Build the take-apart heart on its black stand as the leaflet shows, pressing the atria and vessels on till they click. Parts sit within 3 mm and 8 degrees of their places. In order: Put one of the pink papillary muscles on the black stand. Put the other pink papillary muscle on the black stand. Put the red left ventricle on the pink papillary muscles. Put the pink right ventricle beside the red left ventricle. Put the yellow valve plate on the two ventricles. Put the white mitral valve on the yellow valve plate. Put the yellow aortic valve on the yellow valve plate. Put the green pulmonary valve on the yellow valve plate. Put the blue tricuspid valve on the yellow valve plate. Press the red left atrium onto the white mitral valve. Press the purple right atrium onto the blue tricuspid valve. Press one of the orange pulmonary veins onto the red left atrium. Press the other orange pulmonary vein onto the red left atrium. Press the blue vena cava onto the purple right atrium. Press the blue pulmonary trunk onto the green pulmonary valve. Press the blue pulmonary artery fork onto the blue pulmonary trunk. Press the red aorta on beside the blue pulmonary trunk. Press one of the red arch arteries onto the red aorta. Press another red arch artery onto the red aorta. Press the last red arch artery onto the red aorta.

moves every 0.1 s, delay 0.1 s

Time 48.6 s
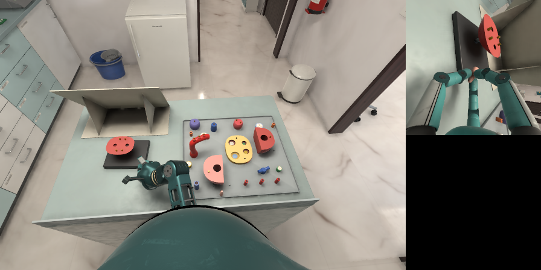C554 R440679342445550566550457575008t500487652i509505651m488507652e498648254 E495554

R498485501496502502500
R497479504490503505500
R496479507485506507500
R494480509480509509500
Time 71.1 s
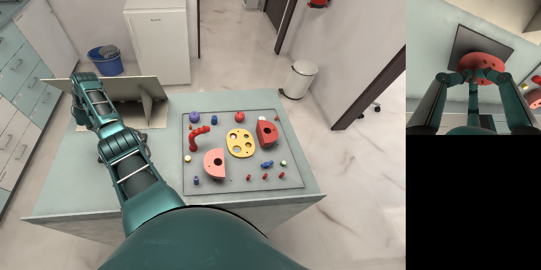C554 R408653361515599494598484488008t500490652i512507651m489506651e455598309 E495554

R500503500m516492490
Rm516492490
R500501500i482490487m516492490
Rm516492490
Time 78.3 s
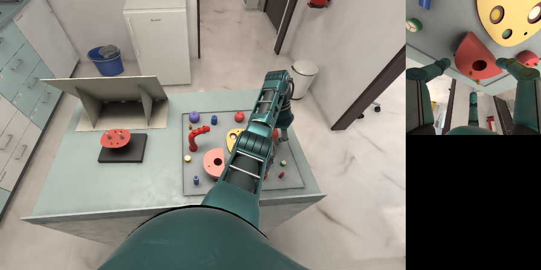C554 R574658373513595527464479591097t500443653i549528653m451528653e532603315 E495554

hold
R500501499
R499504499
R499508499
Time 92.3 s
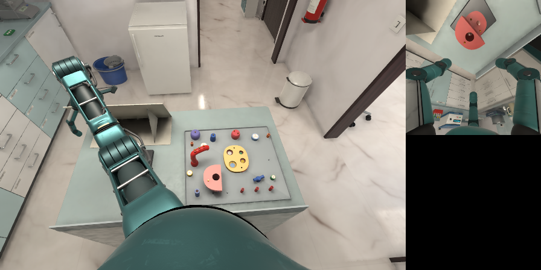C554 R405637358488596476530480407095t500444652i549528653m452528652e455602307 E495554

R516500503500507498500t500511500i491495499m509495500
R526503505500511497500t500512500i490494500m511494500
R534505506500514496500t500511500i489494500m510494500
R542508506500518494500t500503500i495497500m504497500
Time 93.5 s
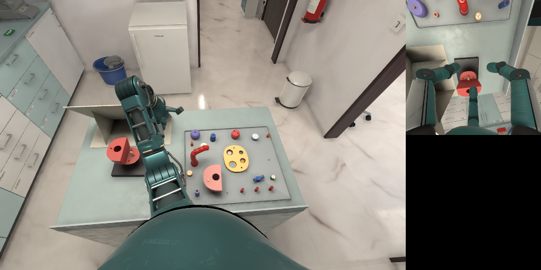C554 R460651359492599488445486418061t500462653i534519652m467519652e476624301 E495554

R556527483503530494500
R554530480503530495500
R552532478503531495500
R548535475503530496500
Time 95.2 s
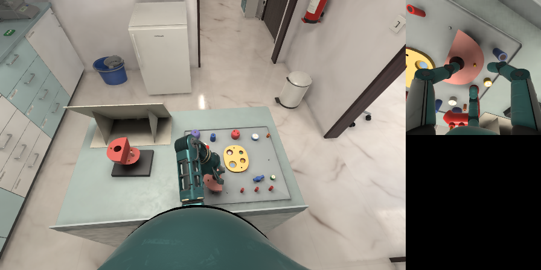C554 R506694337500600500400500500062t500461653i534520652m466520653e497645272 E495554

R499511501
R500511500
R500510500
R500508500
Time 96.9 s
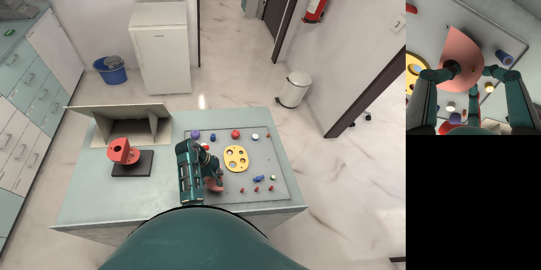C554 R506700337500600500400500500037t500467653i520512650m479512650e497645272 E495554

Ri479486487m523485485
Ri479486487m523484486
Ri479485487m523484486
Rt500531486i480485487m522483486
Ri480485487m522483486
R500498500i480484487m522482486
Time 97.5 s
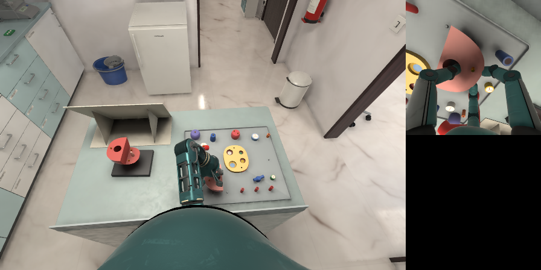C554 R506700337501600500400501499037t500467653i520512650m479512650e497645272 E495554

R500493500i481484487m521482486
R500489500i481483487m521481486
R500485500i482483488m519482487
R500487500i483483489m519481487
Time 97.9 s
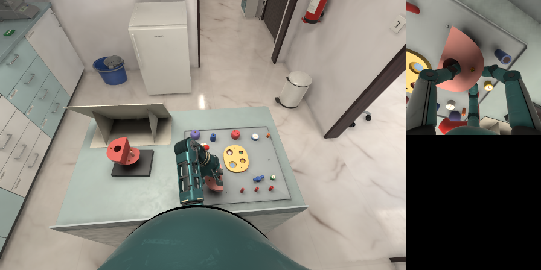C554 R505698337500600500400500499036t500467653i520511649m480512650e497645271 E495554

R500492500i483483489m518481487
Ri484483489m518481487
Ri484483489m518481487
Ri484483490m517481488
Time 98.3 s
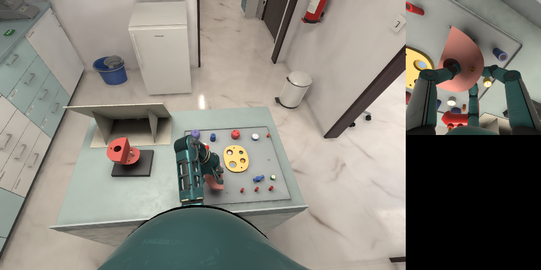C554 R505694337500600500400500499036t500467653i520511649m480511650e497645272 E495554

R500494500501501499500t500532485i485482490m517481488
R500485500502501499500i485482490m516480488
R499476501505502500500i486482490m516480488
R497469501510505500500i486482490m516480488
R495466502517509501500i486482491m515480489
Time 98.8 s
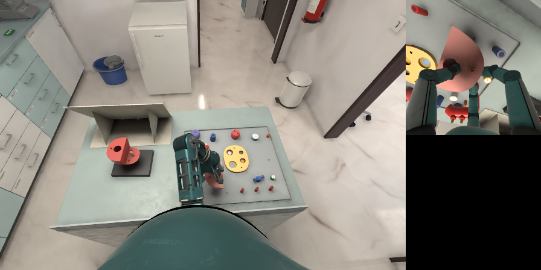C554 R505689337500600503400500501036t500467653i520511649m480511650e497645271 E495554

R492466503523512502500i487482491m515480489
R491469504526516505500i487481491m515479489
R489472506528518508500i488481491m514479489
R487476507527519512500i488481491m514479489
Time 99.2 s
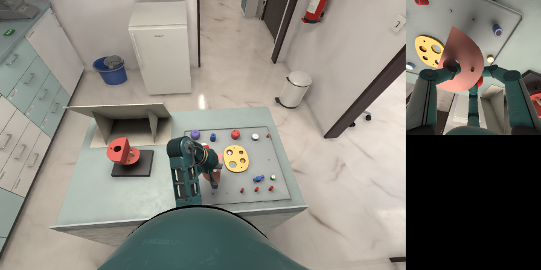C554 R502675339500594533402493517036t500467653i520511650m480511650e497647264 E495554

R486480508526519516500i488481491m513479489
R485483509523519520500i489481491m513479489
R483485510519519523500i489481491m513479489
R481487511514519526500i490481492m512479490
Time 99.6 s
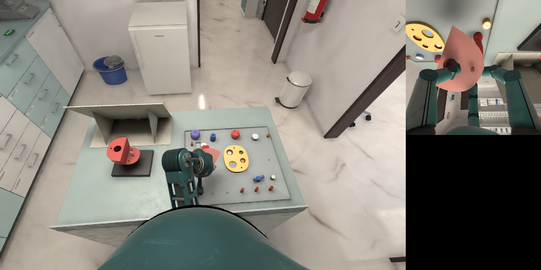C554 R496666344495575566414463536036t500467653i520511650m480511650e498648256 E495554

R480489512510518529500t500533484i490480492m512478490
R479490512506517531500i490480492m512478490
R478492512502516532500i491480492m512479490
R478493511499516533500i491480492m511479490
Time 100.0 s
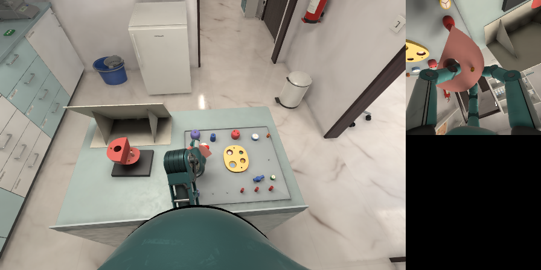C554 R488661349487559579448428546036t500467653i520511650m480511650e498648256 E495554

R477495510496516533500i491480492m511479490
R477496510493515532500i491480492m511479490
R476498510490514531500i491480492m512479490
R475498509488515531500i491480492m512479491
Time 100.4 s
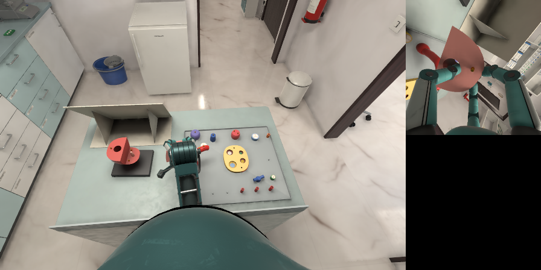C554 R478659353479556580498417556036t500467653i520511650m480512650e498647262 E495554

R474499508485515529500i491480492m511479491
R474500508482516528500i491480492m511479491
R475501508480517526500i491480492m512479490
R475502507478517523500i491480492m512479490
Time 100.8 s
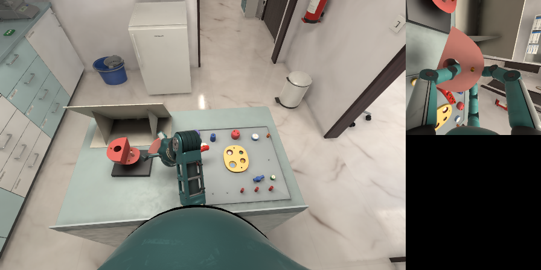C554 R467659357472562574544440567036t500467653i520511650m480512650e498645269 E495554

R474502506476518520500i491480492m512479490
R474503505475519517500i491480492m511479490
R474504505473520513500t500533483i491480492m511479490
R475504504472520509500i491480492m511479490
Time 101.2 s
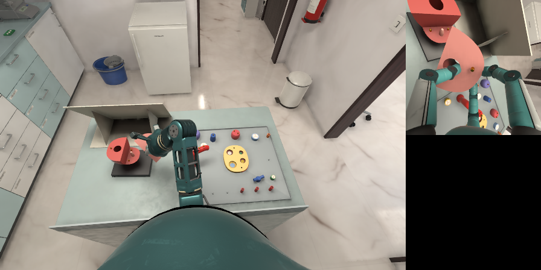C554 R456661359470576558574480564036t500467653i520511650m480512650e495642278 E495554

R476504504471520505500i491480492m511479491
R478505504471520502500i491480492m511479491
R478505503471521499500i491480492m511479491
R477507502474522497500i491480492m511479491
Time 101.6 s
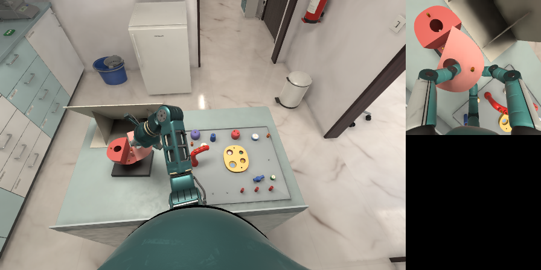C554 R446664361477593530591509541036t500467652i520511650m480512650e490635290 E495554

R477509502478523496500i491480492m511479491
R480514501484520497500i491480492m511479491
R484520500491514498500i491480492m511479491
R490522500497508500500i491480492m511479491
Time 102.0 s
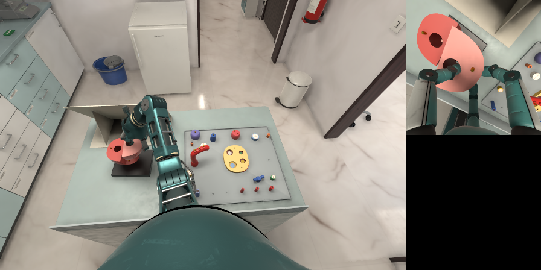C554 R437669361488599503599512507036t500467652i520512650m480512650e482627299 E495554

R495519500i491480492m511479491
R498513500i492480492m511479491
Ri492480492m511479491
Ri492480493m511479492
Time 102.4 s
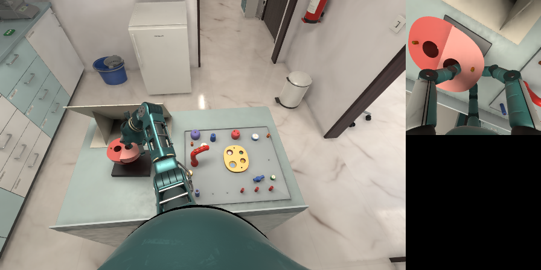C554 R433677361488599501599512500036t500467652i520512650m480512650e481627299 E495554

Ri492480493m511479492
Ri492480493m511479492
Ri492480493m511479491
R500499500i492480493m511479491
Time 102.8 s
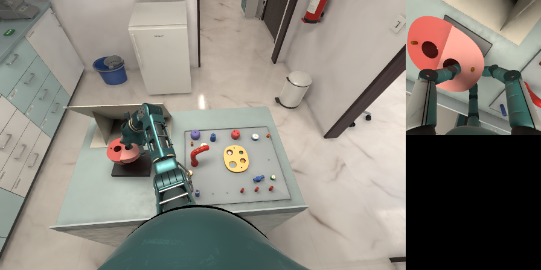C554 R433678361488599501599512500036t500467652i520512650m480512650e481628298 E495554

R499500500i492480493m511479491
R498501500499500500500i492480493m511479491
R499501500i492480493m511479491
R500501500500500500500i492480493m511479491
R500501500i492480493m511479491
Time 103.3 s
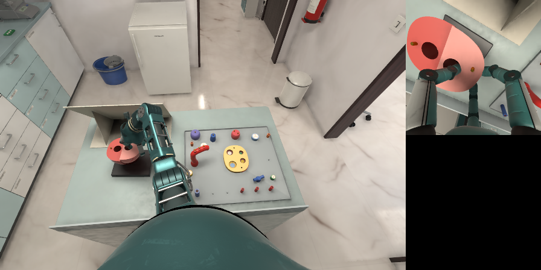C554 R433678361488599501599512500036t500467652i520512650m480512650e480627299 E495554

R500502499i492480493m511479491
R500502499i492480493m511479491
R500503499i492480493m511479491
Ri492480493m512479491
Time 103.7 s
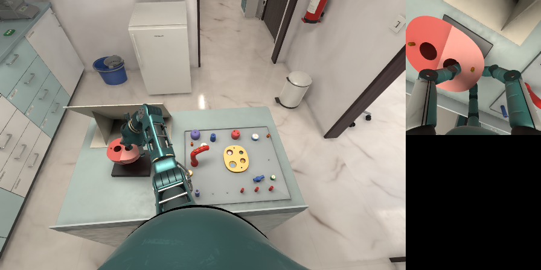C554 R433679361489599501599511500036t500467652i520512650m480512650e480627299 E495554

Ri492480493m512479491
Ri492480493m511479491
Ri492480493m511479491
R501499500i492480493m511479491
R501500500i492480493m511479491
R500501500i492480493m512479491
R500502500i492480493m512479491
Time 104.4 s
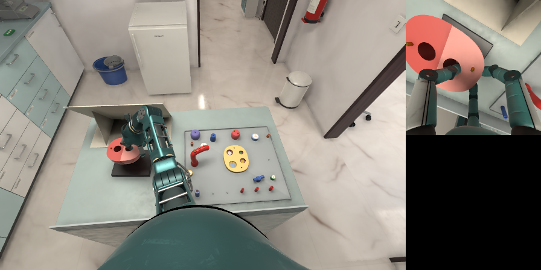C554 R433680361489599501599511500036t500467652i520512650m480512650e480627299 E495554

R500502500i492480493m511479491
Ri492480493m511479491
Ri492480493m512479491
Ri492480493m512479491
Ri492480493m512479491
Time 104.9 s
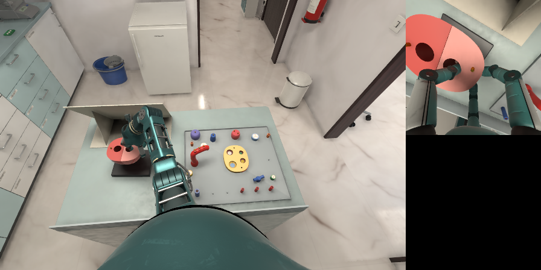C554 R433681361489599501599511500037t500467652i520512650m480512650e480627299 E495554

R500500499500500500500t500526489i491488495m512487494
Rt500509497i498495499m503494498
Rt500499500i501500500m499500500
Rt500499500m499501500
Rt500499500i502501500m498501500
Rt500499499i502501500m498501500
Rt500496500i507504501m493504501
Rt500492500i513508502m486508502
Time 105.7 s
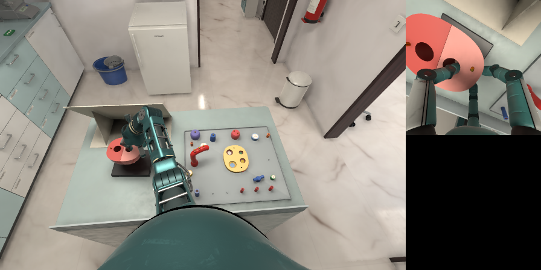C554 R433681361489599501599511500042t500463653i522513650m478513650e480627299 E495554

Rt500494500i513508502
Rt500499500i508505501m492504501
Ri503502501
hold
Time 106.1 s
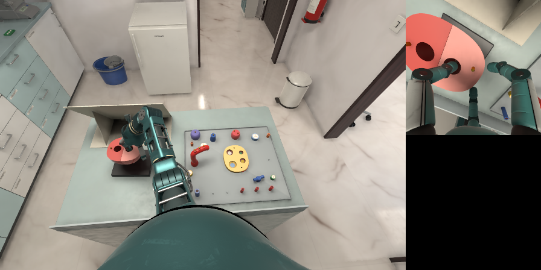C554 R432681361489599501599511500066t500457653i535520652m465520652e480627299 E495554

hold
hold
R500493500
R501485500t500497500i502501500m497502500
R502475501500501500500t500492500i507504500m492504500
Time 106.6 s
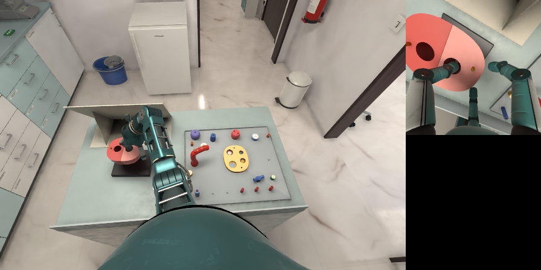C554 R433681361489599501599511500066t500459653i536521653m465520652e480627299 E495554

R506471503500502500500t500487500i512507500m488507500
R518473509499506499500t500484500i515509500m485508500
R532479516498511499500t500482500i516509500m484509500
R542487519498514499500t500482500i516509500m484509500
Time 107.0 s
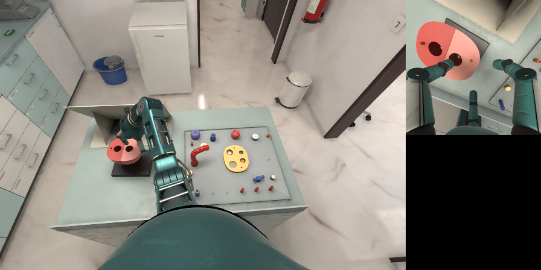C554 R436670363489599501599511496091t500446653i546527653m454527652e482627300 E495554

R547493519498515499500t500483500i516509500m484509500
R548499517498516498500t500485500i515509499m485509500
R548501515499516498500
R548503513499516498500t500493500
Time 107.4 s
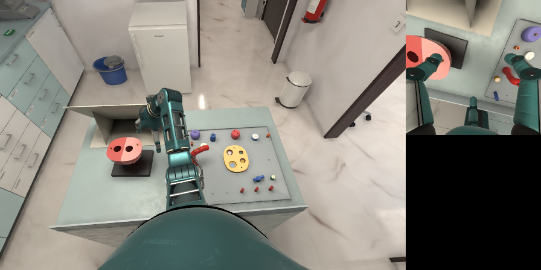C554 R454666370491600500596509474137t500423653i566538653m433538653e489626302 E495554

R548505511499515498500t500495499i502501500
R549507509499515498500t500499500
R549508507499515498500
R549509505499516498500t500501500
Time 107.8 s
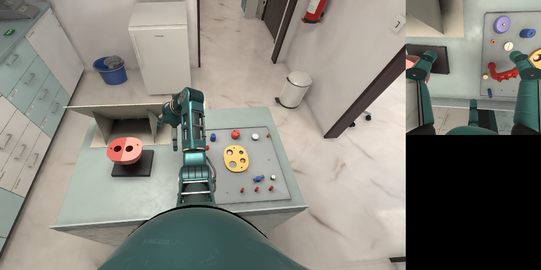C554 R475668375493600501588507453148t500416652i572541652m428541653e498627302 E495554

R549511503499516499500
R548512501499515499500
R548514499499515498500
R547515497499515498500
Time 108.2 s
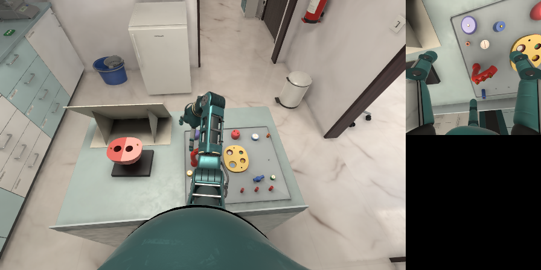C554 R495673377494600500575504434148t500417652i572541652m428541653e506629301 E495554

R547517496499515498500
R547518495500515498500
R545521492500515498500
R543524491500514498500
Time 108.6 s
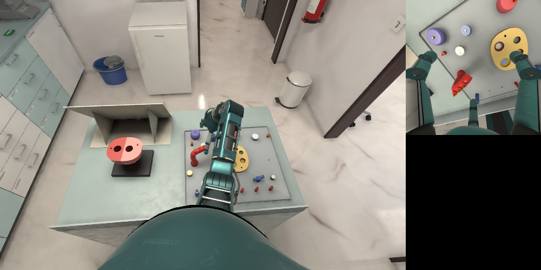C554 R515680375497600500559502419148t500417652i572541652m428541653e513630297 E495554

R541526490500513498500
R537530490500512498500
R533533490500511498500
R525533491500509499500
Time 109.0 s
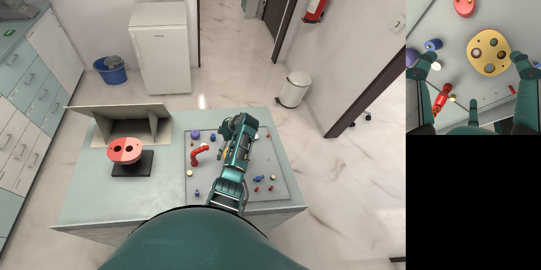C554 R531689372498600500544501410148t500417652i572541652m428541653e518632293 E495554

R517530494500506499500
R509525497500503499500
R504519499
R501511499
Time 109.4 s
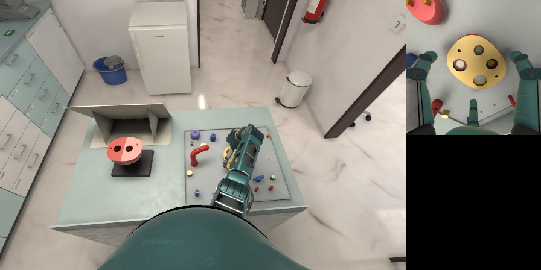C554 R540703369500600499534500406148t500417652i572541652m428541653e521632293 E495554

hold
hold
hold
hold
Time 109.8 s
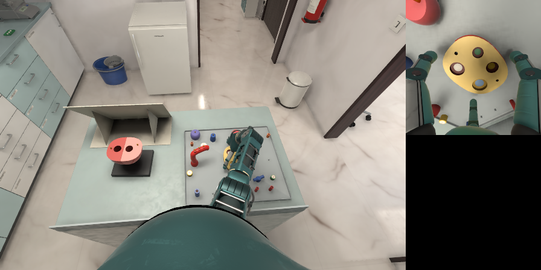C554 R541706368500600500534500406148t500417652i572541652m428541653e521631293 E495554

R500506501500501500500
R500511501
R500512501
R500510500
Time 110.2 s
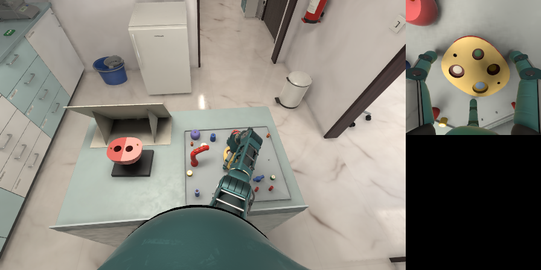C554 R541709369500600500533500405148t500417652i572541652m428541653e522631294 E495554

R500506500
hold
hold
Rt500503500i498499500m502499500
Rt500509500i493496500m507496500
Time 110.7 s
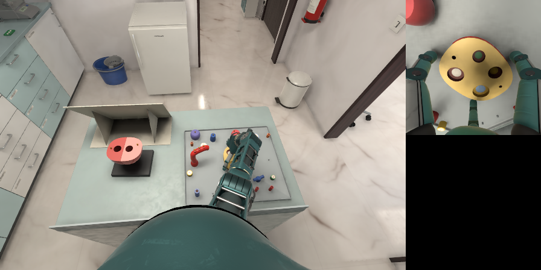C554 R541711369500600500533500405148t500417652i572541652m428541653e522629296 E495554

Rt500512500i490494500m510494500
Rt500510500i490494500m510494500
Rt500501500i498499500m499500500
Rt500506503i486492503m513492503
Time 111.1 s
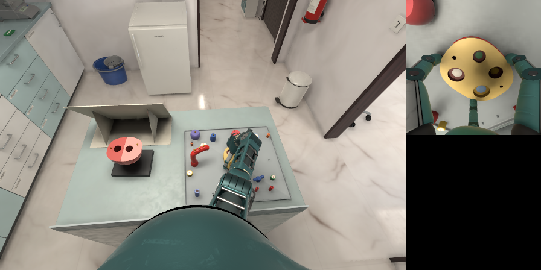C554 R541711369500600500533500405132t500427652i565537652m436537652e522629295 E495554

Rt500518504i470483503m529483503
Rt500529502i459476499m542476499
hold
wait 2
R500496500i459477498
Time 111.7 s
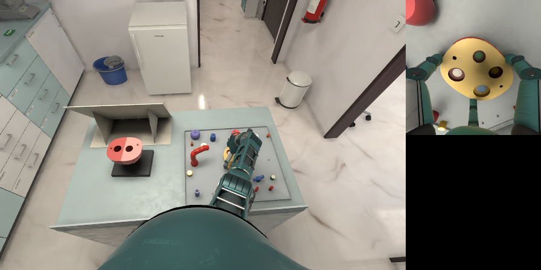C554 R541711369500600500533500405128t500429654i563536653m437536653e522629295 E495554

R500492500500500500500
R500487501
R500486500
R500489500
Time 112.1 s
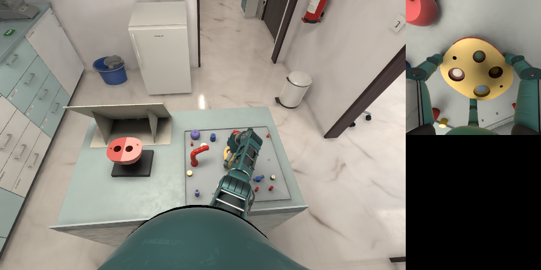C554 R541708369500600500533500405128t500429654i563536653m437536653e522631294 E495554

hold
hold
R500500500
R500498500
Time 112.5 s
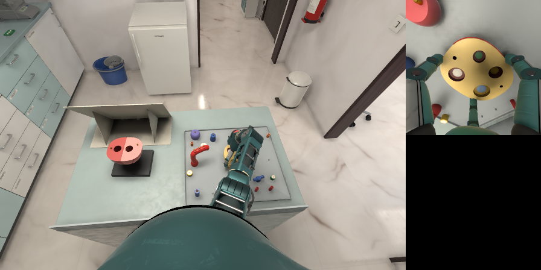C554 R541706369500600500533500405128t500429654i563536653m437536653e521631293 E495554

R499491500
R498482501
R494473502500498500500
R489466504500496500500
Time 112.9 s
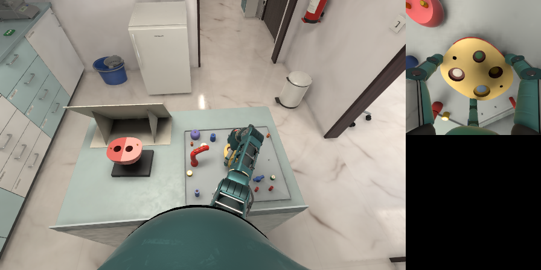C554 R541702369500600500533500405128t500429654i563536653m437536653e521632292 E495554

R480461508500492500500
R470459512499489500500
R459460515499486500500t500525501i458477498m541478498
R451464516500483500500i458477498m541478498
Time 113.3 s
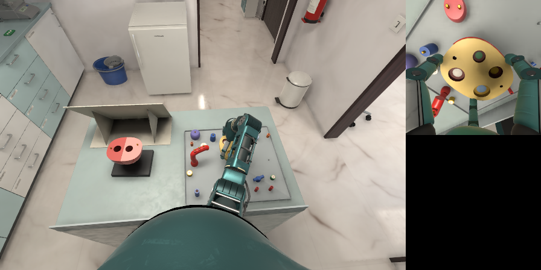C554 R533687372500600500542500409128t500429654i563536653m437536653e518632294 E495554

R446469515500481500500i458477498m541478498
R443474513499480500500i458477498m541478498
R440478510499480501500i458477498m542478498
R438482508500480501500i458477498m542478498
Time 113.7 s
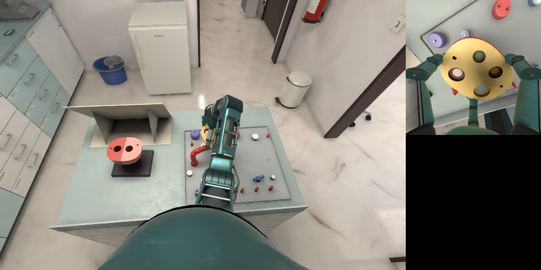C554 R511674378501600500565500424128t500429654i563536653m437536653e511628301 E495554

R437485505500479501500i458477498m542478498
R437488502500479500500i458477498m542478498
R437490498500479500500i458477498m542478498
R436491495500479501500i458477498m542478498
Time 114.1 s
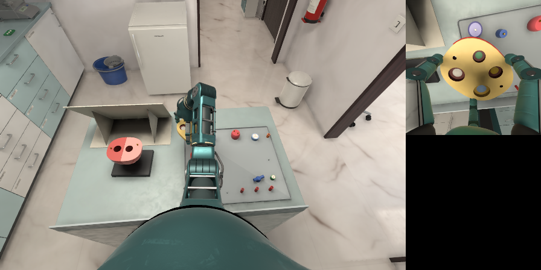C554 R485667380500600500584500446128t500429654i563536653m437536653e500624306 E495554

R436493492500480501500i458477498m542478498
R437495489500480501500i458478498m542478498
R437497485500480501500i457478498m542478498
R438498483500479501500i457478498m542478498
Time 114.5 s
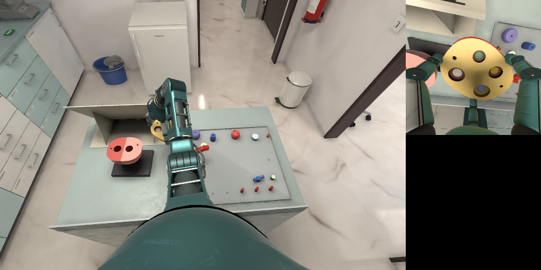C554 R458665377500600500597500474128t500429654i563536653m437536653e488619309 E495554

R439500480500479500500i457478498m542478498
R441501477500480500500i457478498m542478498
R446504476500482501500i457478498m542478498
R453506477500484501500i457478498m542478498
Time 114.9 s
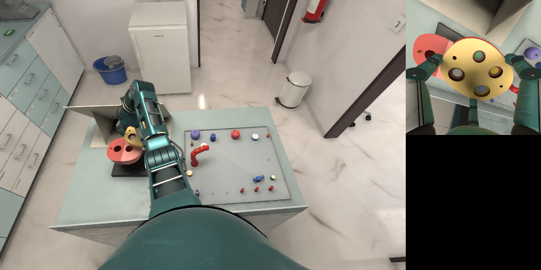C554 R432665369500600500600500504128t500429654i563536653m437536653e475615309 E495554

R462509481500487501500i457478498m542478498
R472512484500490501500i457478498m542479498
R485514491i457478498m542479498
R496514497500498500500i457478498m542479498
